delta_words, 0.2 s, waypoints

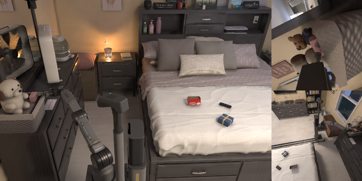R -775 999 1583, -98 17 -5, 17 97 -15, 0. Base. Camera 1406, 0 52 86, 100 -1 0

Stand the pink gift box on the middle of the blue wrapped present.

R left 16 down 8 near 1 tipleft 1
